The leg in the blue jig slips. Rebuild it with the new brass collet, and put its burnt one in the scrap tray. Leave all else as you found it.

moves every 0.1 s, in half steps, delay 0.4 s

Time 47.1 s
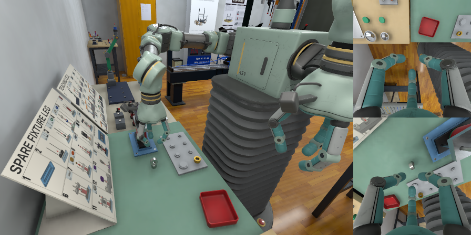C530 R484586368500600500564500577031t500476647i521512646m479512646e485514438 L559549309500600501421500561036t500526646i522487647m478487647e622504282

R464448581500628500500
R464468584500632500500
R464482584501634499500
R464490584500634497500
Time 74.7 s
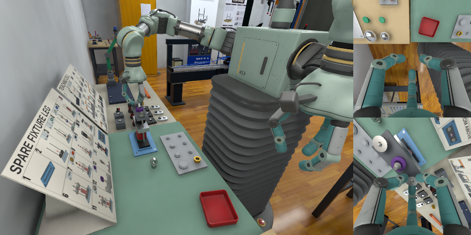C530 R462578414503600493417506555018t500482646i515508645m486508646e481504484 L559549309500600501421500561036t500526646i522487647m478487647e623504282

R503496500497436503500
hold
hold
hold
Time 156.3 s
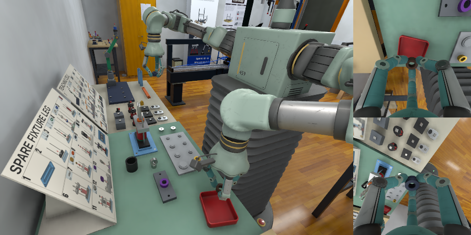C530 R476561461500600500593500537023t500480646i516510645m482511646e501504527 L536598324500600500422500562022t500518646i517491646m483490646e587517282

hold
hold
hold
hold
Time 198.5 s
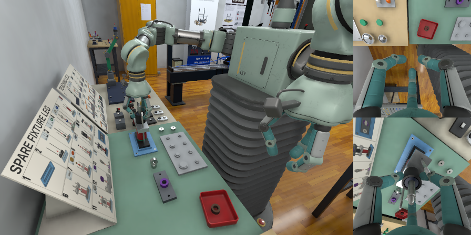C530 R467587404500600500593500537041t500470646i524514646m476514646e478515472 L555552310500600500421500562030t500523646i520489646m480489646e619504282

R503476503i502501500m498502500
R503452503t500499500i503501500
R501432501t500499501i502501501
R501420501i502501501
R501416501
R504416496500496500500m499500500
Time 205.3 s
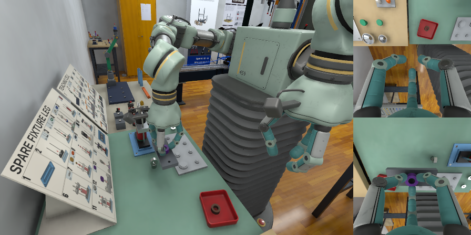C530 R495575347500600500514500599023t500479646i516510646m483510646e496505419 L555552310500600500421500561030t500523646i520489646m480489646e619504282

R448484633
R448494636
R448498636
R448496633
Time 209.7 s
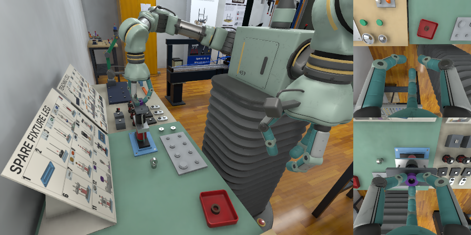C530 R467572404500600500513500599023t500479646i516509646m483509646e481502473 L555552310500600500421500561030t500523646i520489646m480489646e619504282

R501506504
R501508504
R503510503
R501510501
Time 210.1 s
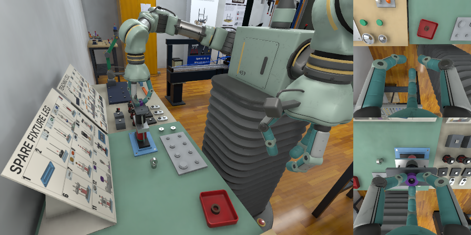C530 R467572404500600500513500599023t500479646i517509647m483509646e481502473 L555552310500600500421500561030t500523646i520489646m480489646e619504282

R501510501
R501510501
R503512503
R503512503
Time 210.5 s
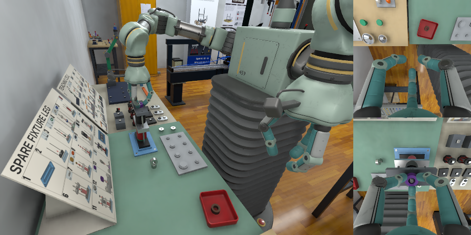C530 R467575404500600500513500599023t500479646i517509647m483509646e480504473 L555552310500600500421500561030t500523646i520489646m480489646e619504282

R503510503
R503510503
R503510503
hold
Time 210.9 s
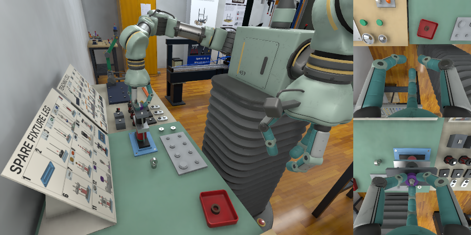C530 R467577404500600500513500599023t500479646i517509647m483509646e480505472 L555552310500600500421500561030t500523646i520489646m480489646e619504282

R500502503
R500496503i487491493m509494495
hold
hold
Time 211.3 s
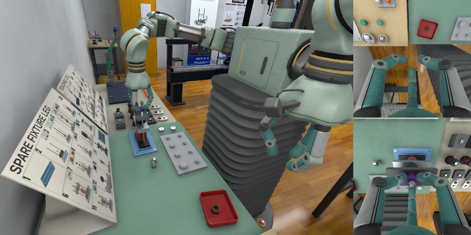C530 R467579404500600500513500599023t500479646i517509647m483509646e480507472 L555552310500600500421500562030t500523646i520489646m480489646e619504282

hold
hold
hold
Rt500506498i494495497m505497498
Rt500501500i499500500m501500500
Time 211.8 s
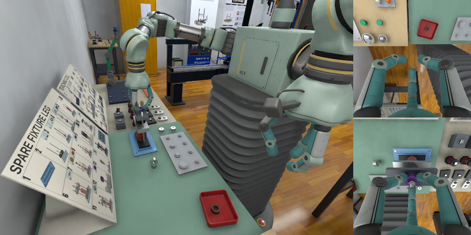C530 R467579404500600500513500599023t500479646i517509647m483509646e480507472 L555552310500600500421500561030t500523646i520489646m480489646e619504282

Rt500498500i501501500m499501500
Rt500497500i502501500m498501500
Ri502501500m498501500
hold
Ri503502500
Rm499501500
R503488503t500499500m499501500
R503468503m499501500
R503444503m499501500
R503428503
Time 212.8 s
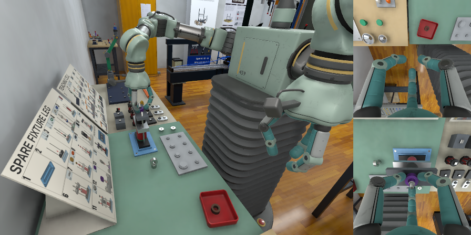C530 R467579404500600500513500599031t500476646i520512647m480511646e480506472 L555552310500600500421500561030t500523646i520489646m480489646e619504282

R519440517500508500500
R547470541500520500500
R577508562500532500500
R592536575500540500500
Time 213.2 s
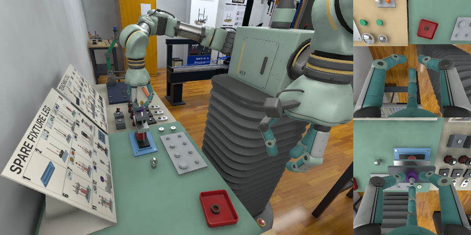C530 R467573404500600500513500599034t500475646i522513647m479512646e481502473 L555552310500600500421500561030t500523646i520489646m480489646e619504282

R597554578499542499500
R596562577500542497500
R586568570500538497500
R575574561501534499500
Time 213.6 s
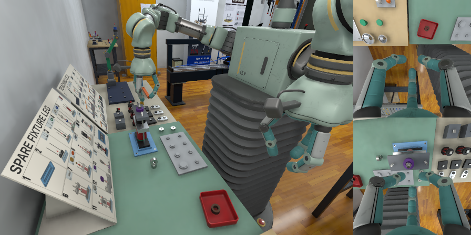C530 R476569411499600500526501596034t500475646i522513647m479513646e482501483 L555552310500600500421500561030t500523646i520489646m480489646e619504282

R561580549500526500500
R547582538500520500500
R535584528500514500500
R524582519501510499500
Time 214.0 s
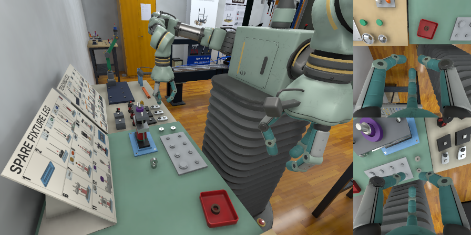C530 R492581424500600500550501587034t500475646i522513647m479513646e482510493 L555552310500600500421500561030t500523646i520489646m480489646e619504282

R514574512500506500500
R507562507
R504542504
R503522503
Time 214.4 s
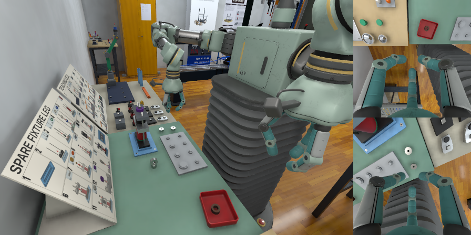C530 R500596430500600500560500580034t500475646i522513647m478513646e482521496 L555552310500600500421500561030t500523646i520489646m480489646e619504282

hold
R501498501
hold
hold
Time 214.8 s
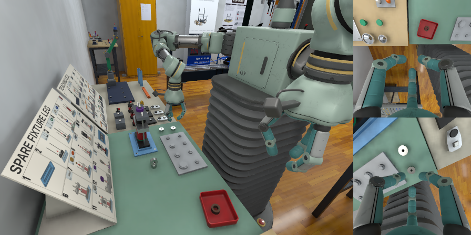C530 R502607431500600500561500579034t500475646i522513647m478513646e482528495 L555552310500600500421500561030t500523646i520489646m480489646e619504282

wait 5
R500500500
hold
hold
hold
R501512501i498499499
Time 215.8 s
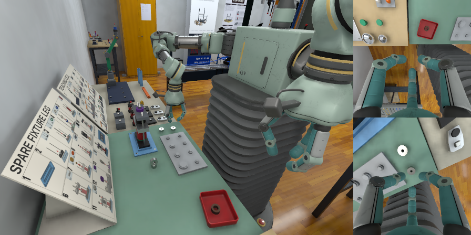C530 R502607431500600500561500579034t500475646i522513647m478513646e482528495 L555552310500600500421500561030t500523646i520489646m480489646e619504282

R503530500t500504499i494497498m504497499
R503546500t500501500i499499500m499500500
R503550500t500504499i495497498m505497498
R501542501500502500500t500499501i502501501m499501501
R501534501
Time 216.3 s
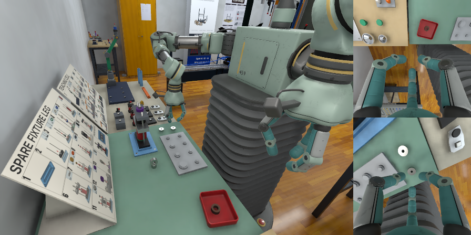C530 R501609431500600500561500579033t500475646i521512646m479513646e481529495 L555552310500600500421500561030t500523646i520489646m480489646e619504282

R501526501m498501501e499510496
R501520501t500499500e500510494
R501512501e500508497
Re500506500
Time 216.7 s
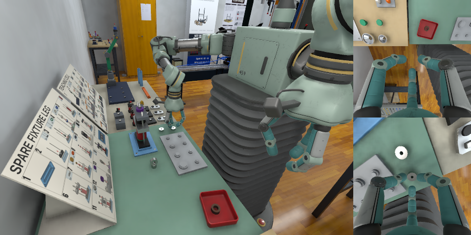C530 R502617431500600500562500579028t500477646i518511646m481511646e482535494 L555552310500600500421500561030t500523646i520489646m480489646e619504282

hold
hold
hold
Rt500504500i496498500m503498500
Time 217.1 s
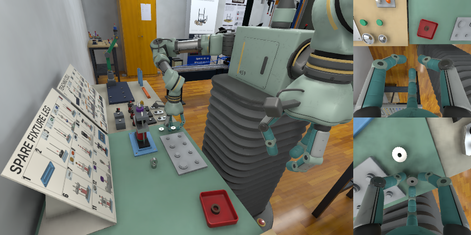C530 R502621431500600500562500578031t500476647i520512647m479512646e482537493 L555552310500600500421500562030t500523646i520489646m480489646e619504282

Rt500505500i495497500m504498500
Rt500505500m504498500
Rt500505500i496498500m504498500
Rt500501500i499499500m501500500
Rt500505497i492495496m507496496
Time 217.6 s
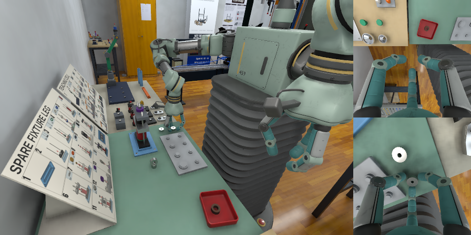C530 R502621431500600500562500578028t500478647i518511647m481511647e482536493 L555552310500600500421500561030t500523646i520489646m480489646e619504282

Rt500510495i486492492m513492493
Rt500514493i482490489m517490490
R503494503t500513494
R503476503i484491491m516491491
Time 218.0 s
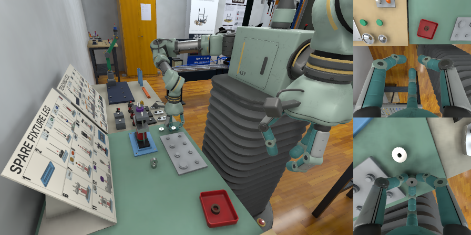C530 R502621431500600500562500578021t500482647i515509647m484510646e482536493 L555552310500600500421500561030t500523646i520489646m480489646e619504282

R501452501
R501428501
R501410501
R501396501
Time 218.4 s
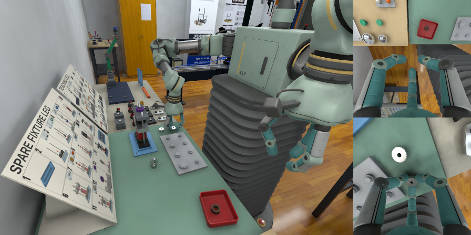C530 R502620431500600500562500578018t500483646i514508646m485509646e482536493 L555552310500600500421500561030t500523646i520489646m480489646e619504282

R501388501500498500500
R499382499500492500500
R494382494500482500500e507414499
R483384480501456499500
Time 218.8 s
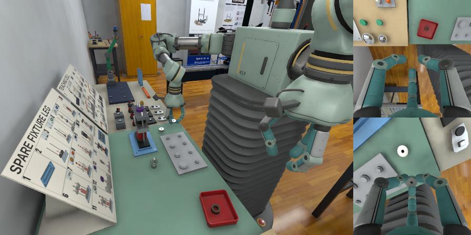C530 R502605431500600500562500578018t500483646i514508646m485509646e481527495 L555552310500600500421500562030t500523646i520489646m480489646e619504282

R472390465501430499500
R461410451501402499500
R454432444500384500500
R450456440500372500500
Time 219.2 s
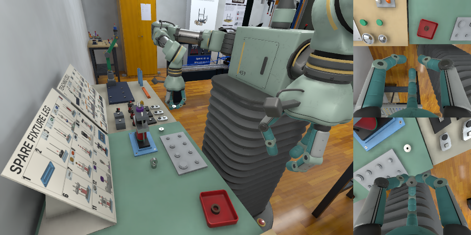C530 R500584429499600500553500585018t500483646i514508646m485509646e482511496 L555552310500600500421500561030t500523646i520489646m480489646e619504282

R449470438499368499500i485490491m515490491
R448482437500366500500
R448488437499366501500
R449492438499368501500
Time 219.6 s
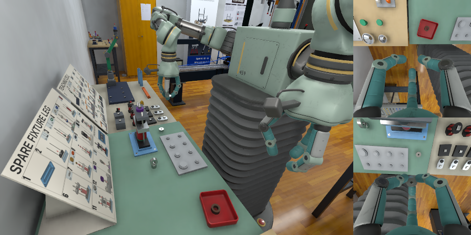C530 R493571419500600500488500599018t500483646i514508646m485509646e483499488 L555552310500600500421500561030t500523646i520489646m480489646e619504282

R450494440497370500500
R452496441499370501500
R452496441499372501500
R457496450499388501500
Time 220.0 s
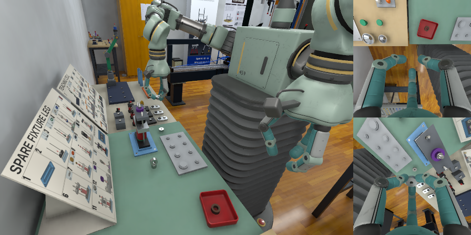C530 R483569407500600500419500559018t500483646i514508646m484509646e483495476 L555552310500600500421500562030t500523646i520489646m480489646e619504282

R467494460500410500500
R479496476500442500500
hold
R499498501499492501500
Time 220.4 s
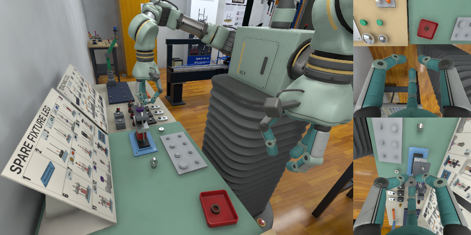C530 R474568396500600500401500485018t500483646i514508646m484509646e483495465 L555552310500600500421500561030t500523646i520489646m480489646e619504282

hold
hold
hold
hold
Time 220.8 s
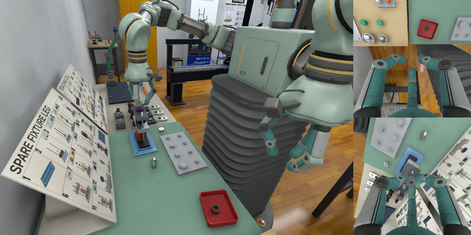C530 R471568393500600500408500460018t500483646i514508646m484509646e483495461 L555552310500600500421500561030t500523646i520489646m480489646e619504282

R501498501
R500502500
R497506500
R497510500
R499510501
R501510501
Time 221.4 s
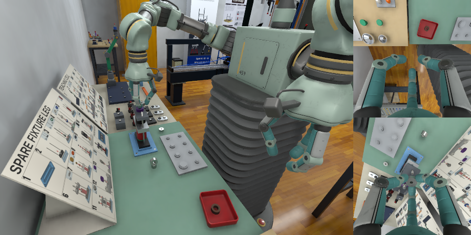C530 R471568393500600500408500460018t500483646i514508646m484509646e483495461 L555552310500600500421500561030t500523646i520489646m480489646e619504282

R503512503
R503512503
R501512504
R501510504
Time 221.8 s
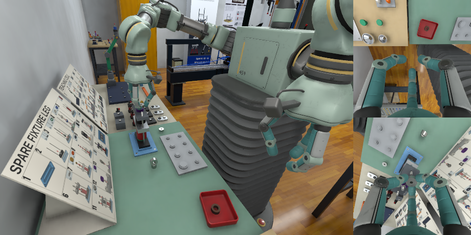C530 R470570392500600500408500460018t500483646i514508646m484509646e483496461 L555552310500600500421500561030t500523646i520489646m480489646e619504282

R501512504
R503512503
R501512501
R501510501
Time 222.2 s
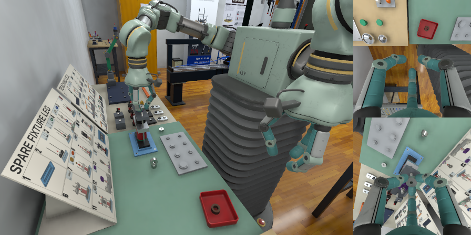C530 R471573393500600500408500460018t500483646i514508646m484509646e482498461 L555552310500600500421500561030t500523646i520489646m480489646e619504282

R501510501
R501512504
R501512504
R501512504
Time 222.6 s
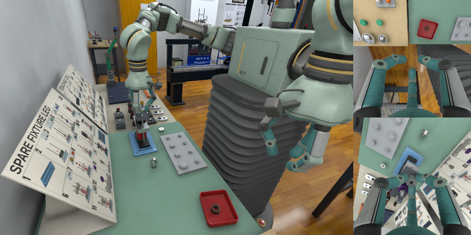C530 R471576392500600500408500461018t500483646i514508646m484509646e482499460 L555552310500600500421500561030t500523646i520489646m480489646e619504282

R501508501t500513493i486490492
R500506503
R500504503
R500498503
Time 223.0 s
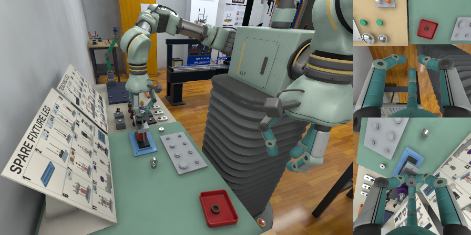C530 R471578393500600500408500460018t500483646i514508646m485509645e482501460 L555552310500600500421500561030t500523646i520489646m480489646e619504282

hold
hold
hold
hold
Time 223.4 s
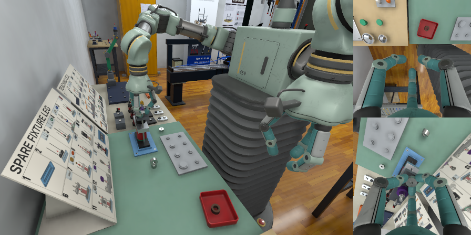C530 R471578393500600500408500460018t500482646i514507646m485508645e482501460 L556552310500600500421500561030t500523646i520489646m480489646e619504282

hold
R501498504501510501500
R500498503503520500500m514491493
R501498501506532503500
R501498501507540504500
R501498501508552506500
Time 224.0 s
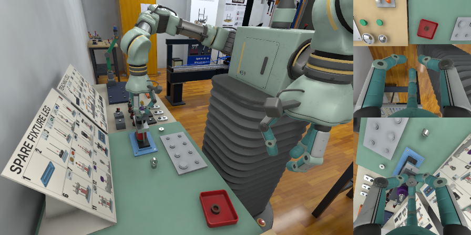C530 R471578393500600500408500462018t500482646i514507646m485508645e482501460 L555552310500600500421500562030t500523646i520489646m480489646e619504282

R501498501507566507500
R503498503504590507500i485492492m514489492
R501498504500610508500
R501498504498624510500
